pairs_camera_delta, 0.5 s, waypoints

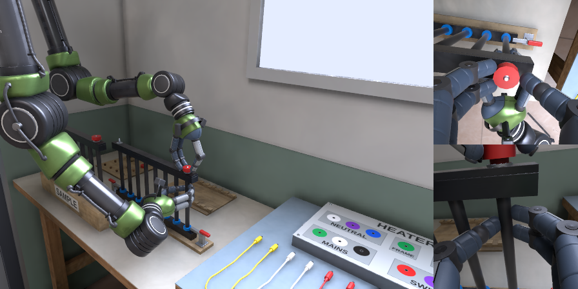R -92 135 934, 57 -26 78, 82 22 -53, 8, tips 0 -12 145, 12 12 146, -12 12 145. L -86 61 912, -3 94 34, 79 23 -57, 23, tips 0 24 145, 12 -18 147, -12 -16 147. Base. Camera 619, 3 -94 -34

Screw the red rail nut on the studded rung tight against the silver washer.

R: position x=+0 y=+1 z=+0 rotation rx=-0.8 ry=-0.2 rz=+0.2 grip=-8 thumb thumb_x=+0 thumb_y=+21 thumb_z=-10 index index_x=+0 index_y=-17 index_z=-8 middle middle_x=+0 middle_y=-19 middle_z=-9 | L: position x=+0 y=+1 z=+0 grip=-22 thumb thumb_x=+0 thumb_y=-17 thumb_z=-6 index index_x=+0 index_y=+14 index_z=-5 middle middle_x=+0 middle_y=+13 middle_z=-5 | base forward=+0 left=+0 turn_left=+0.0
